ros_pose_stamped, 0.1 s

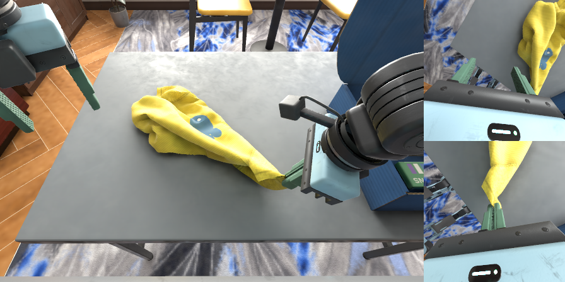R 373 -140 78, 10 23 -97, 94 -34 1, 2. L 425 217 199, 0 1 -100, 49 -87 -1, 79. Base. Head 0 54. Camera 218 0 415, 58 0 -81, 0 -100 0
right_pose: {position: {x: 0.3733, y: -0.1398, z: 0.0781}, orientation: {x: -0.812, y: -0.570, z: -0.106, w: 0.066}}
right_gripper: {position: 0.0021}
left_pose: {position: {x: 0.4254, y: 0.2172, z: 0.1993}, orientation: {x: -0.967, y: -0.254, z: 0.000, w: 0.003}}
left_gripper: {position: 0.0792}
base: {forward: 0.0000, left: 0.0000, turn_left: 0.000}
head: {pan: -0.001, tilt: 0.951}

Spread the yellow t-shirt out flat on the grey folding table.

right_pose: {position: {x: 0.3694, y: -0.1436, z: 0.0741}, orientation: {x: -0.810, y: -0.574, z: -0.100, w: 0.062}}
right_gripper: {position: 0.0000}
left_pose: {position: {x: 0.4254, y: 0.2173, z: 0.1993}, orientation: {x: -0.967, y: -0.254, z: 0.000, w: 0.004}}
head: {pan: -0.001, tilt: 0.949}
